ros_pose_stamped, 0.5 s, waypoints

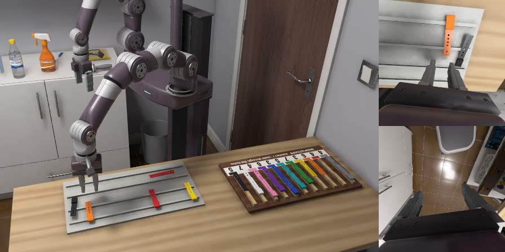R 305 -201 180, 1 -1 -100, 0 100 -1, 94. L 573 329 73, 1 0 -100, 88 -48 1, 32. Base. Camera 981 1285 950, -57 -63 -53, -76 65 3
right_pose: {position: {x: 0.3048, y: -0.2007, z: 0.1797}, orientation: {x: 0.000, y: 1.000, z: -0.003, w: 0.005}}
right_gripper: {position: 0.0940}
left_pose: {position: {x: 0.5729, y: 0.3288, z: 0.0731}, orientation: {x: 0.860, y: 0.510, z: 0.005, w: 0.005}}
left_gripper: {position: 0.0318}
base: {forward: 0.0000, left: 0.0000, turn_left: 0.000}

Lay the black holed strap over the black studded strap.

right_pose: {position: {x: 0.3076, y: -0.2031, z: 0.1781}, orientation: {x: 0.000, y: 1.000, z: -0.002, w: 0.003}}
left_pose: {position: {x: 0.5757, y: 0.3268, z: 0.0719}, orientation: {x: 0.860, y: 0.510, z: 0.003, w: 0.002}}
base: {forward: 0.0493, left: -0.0196, turn_left: -0.001}
